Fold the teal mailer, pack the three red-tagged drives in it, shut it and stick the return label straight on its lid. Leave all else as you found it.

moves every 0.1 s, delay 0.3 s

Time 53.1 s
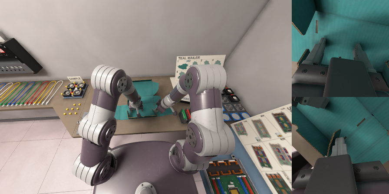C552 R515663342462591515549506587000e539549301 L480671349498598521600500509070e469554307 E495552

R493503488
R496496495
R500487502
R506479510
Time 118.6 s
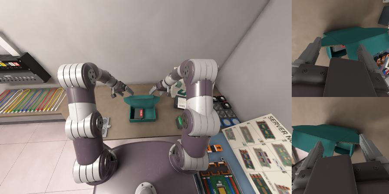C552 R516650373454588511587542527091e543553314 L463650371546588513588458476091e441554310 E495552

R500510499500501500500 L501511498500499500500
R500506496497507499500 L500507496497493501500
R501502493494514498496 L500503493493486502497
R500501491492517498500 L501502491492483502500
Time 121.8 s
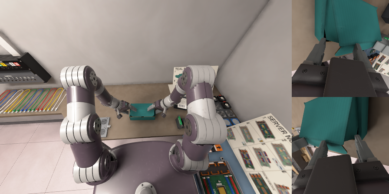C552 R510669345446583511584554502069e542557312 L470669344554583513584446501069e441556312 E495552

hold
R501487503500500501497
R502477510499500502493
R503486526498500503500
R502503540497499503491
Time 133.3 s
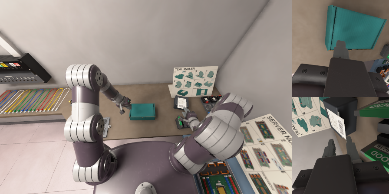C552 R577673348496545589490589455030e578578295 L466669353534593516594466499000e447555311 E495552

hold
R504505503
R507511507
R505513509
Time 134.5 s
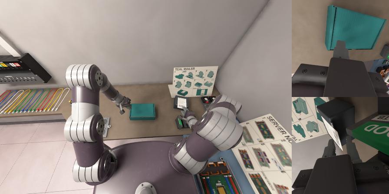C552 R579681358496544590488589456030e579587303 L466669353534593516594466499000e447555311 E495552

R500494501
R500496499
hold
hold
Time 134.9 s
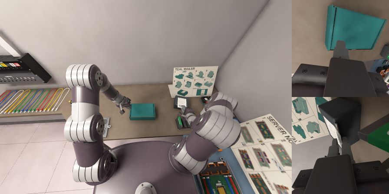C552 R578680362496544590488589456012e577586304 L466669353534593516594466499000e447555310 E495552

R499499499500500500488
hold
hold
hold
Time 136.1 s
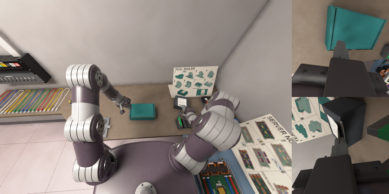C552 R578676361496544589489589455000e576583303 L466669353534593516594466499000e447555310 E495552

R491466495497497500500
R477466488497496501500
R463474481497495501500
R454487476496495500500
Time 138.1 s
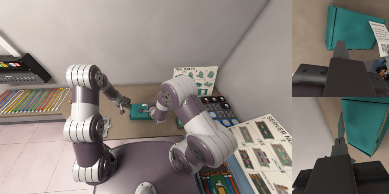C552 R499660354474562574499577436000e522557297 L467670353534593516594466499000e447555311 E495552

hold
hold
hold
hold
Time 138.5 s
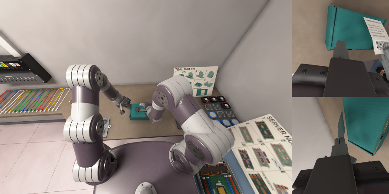C552 R496661355474562574499577436000e520558297 L467670353534593516594466499000e447555311 E495552

hold
R501499499
hold
R501499499
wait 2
R502505499
R503511498
R502513495
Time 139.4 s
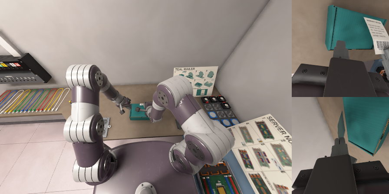C552 R496660355474562574499577436000e520558298 L467670353534593516594466499000e447555311 E495552

R501513491
R500513489
R500514488
R500514489
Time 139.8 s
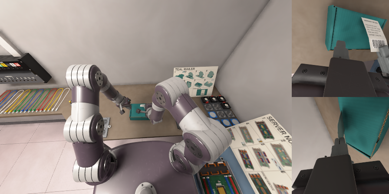C552 R497665354474562574499577436000e519561300 L467670353534593516594466499000e447555311 E495552

R501514490
R501514492
R500515493
R500513495
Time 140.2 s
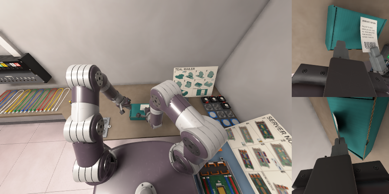C552 R497671349474562574499577436000e515566301 L467670353534593516594466499000e447555311 E495552

R501510496
R501507497
R501505498499500500513
hold
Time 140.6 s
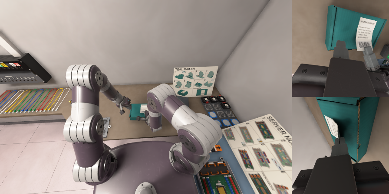C552 R497677347474562574499577436000e512573303 L467670353534593516594466499000e447555311 E495552

R501500499500500500500
hold
R501499498
R502497493496497503500
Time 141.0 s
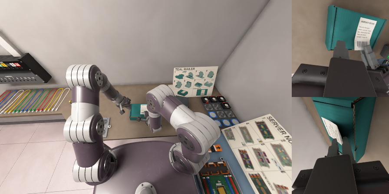C552 R497679347474562574499576435013e512575304 L467670353534593516594466499000e447555311 E495552

R504495488492493506500
R507493485491491508500
R510493484491492508500 L503499500
R516493486494495506500 L511501505499500500500
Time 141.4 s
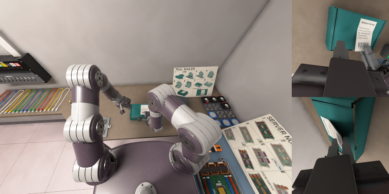C552 R498679345468565569499573431013e516572305 L467670353534593516594466499000e448555311 E495552

R522493489498498503503 L521503511498500500500
R531490493 L532505516497501500500
R538486494500500500521 L540505521497502500500
R541484496 L543506521497502500500
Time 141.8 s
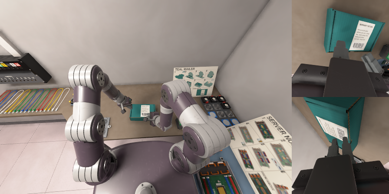C552 R504676339458567561499567426016e528568307 L471671355534593515594466500000e450557313 E495552

R540484497500500500513 L542508521497501500500
R534486498 L534512516498501499500
R528488499500500500510 L525517511
R523489499 L514517506
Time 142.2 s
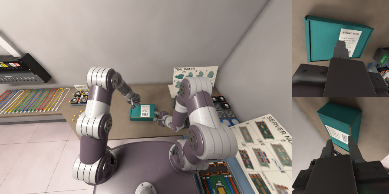C552 R518671337457567561499567426049e541564305 L486673363533594510594466499000e458562316 E495552

R518491499 L507515502
R510495499 L504513500
L503511499500500500500
L501506499
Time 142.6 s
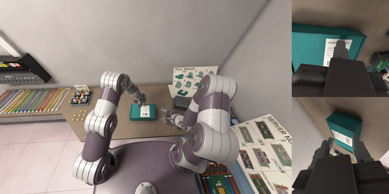C552 R530666336457567561499567425060e554559301 L495680367534594508594466499000e464570321 E495552

L499501498
L499495498
L499489494
L499490481
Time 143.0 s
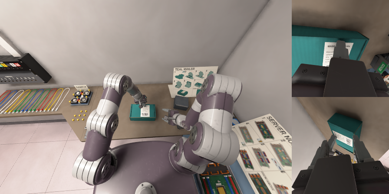C552 R531665337457567561499567425060e556558300 L496683368534594508594466499000e466574323 E495552

L499496469
L499506474
L499512488
L499510497
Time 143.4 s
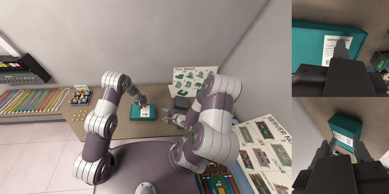C552 R531665336457567561499567425060e556558300 L496681362534594508594466499000e466570320 E495552

L500502500
L500495499
L499489495
L499490481
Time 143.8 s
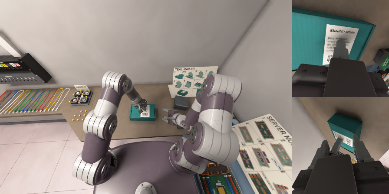C552 R531665337457567561499567425060e556558300 L496684358534594508594466499000e466570320 E495552

L500497469
L500506475
L499511488
L498509497
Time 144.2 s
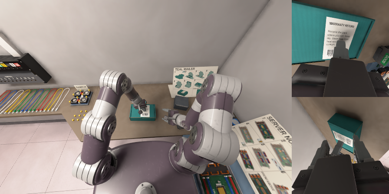C552 R531665336457567561499567425060e556558300 L496681353534594508594466499000e466566317 E495552

hold
L499495500
L499487500
L497477500501499500500
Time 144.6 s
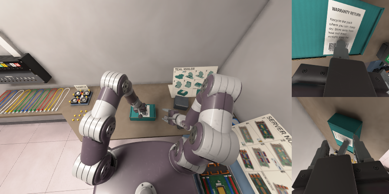C552 R531665337457567561499567425060e556558300 L496684349534594508594466499000e467567317 E495552

L492471498501499500510
L480471497501500500507
L466474496501500500512
L455480496
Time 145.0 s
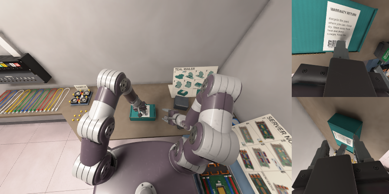C552 R531665337457567561499567425060e556558300 L495678348534594509594466499000e466563314 E495552

R499499499 L450486496501500500524
L450490496501500500500
L452491495501499500513
L457492495501499501500
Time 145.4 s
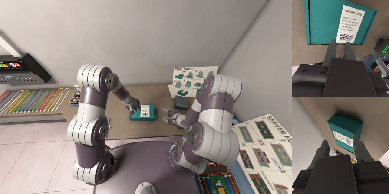C552 R531665337457567561499567425060e556558300 L481668348534593510594465499036e457554309 E495552

L464493496501500501507
L471494497
L477495498
L487497498
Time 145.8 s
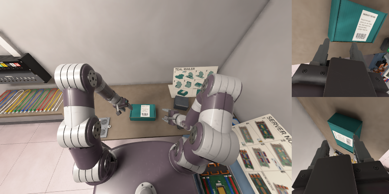C552 R532665337457567561499567425060e556558300 L462664346535593512594465499060e445550305 E495552

L495499499
hold
hold
hold
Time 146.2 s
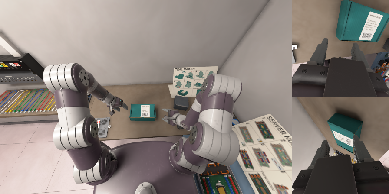C552 R532665337457567561499567425060e556558300 L454663346534593512594466499060e440549303 E495552

hold
hold
hold
hold
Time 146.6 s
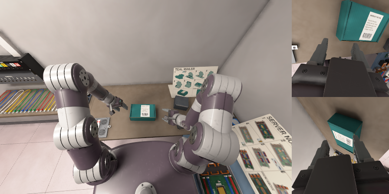C552 R532665337457567561499567425060e556558300 L454663346534593512594466499060e440549304 E495552

hold
hold
hold
hold
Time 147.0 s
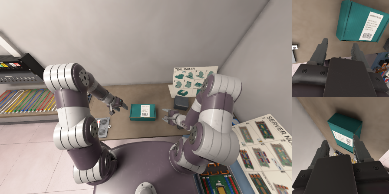C552 R532665337457567561499567425060e556558300 L454663346534593512594466499060e440549304 E495552

done
